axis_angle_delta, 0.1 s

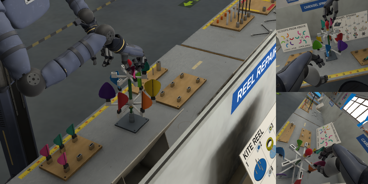R 484 45 306, 5 5 -100, 65 75 7, 18, tips 15 30 124, 23 63 125, 6 64 125, -10 41 64, -22 39 57. L 258 218 209, -4 -42 -91, -100 9 0, 33, tips 15 -23 125, 23 -70 125, 6 -71 125, -10 -41 66, -22 -39 60. Base. Camera 983 -1290 1139, -29 78 -55, 95 31 -5

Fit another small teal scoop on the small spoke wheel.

right position: -0.1 -0.1 1.7; gripper: 1.3; thumb: 0.0 0.3 -0.1; index: 0.0 -0.1 0.0; middle: 0.0 -0.1 0.0; ring: 0.0 0.0 0.1; little: 0.1 0.0 0.2
left position: 0.0 0.0 0.0; thumb: 0.0 0.0 0.0; middle: 0.0 0.0 0.1; ring: 0.0 0.0 0.0; little: 0.0 0.0 0.0
base: 0.0 0.0 0.0
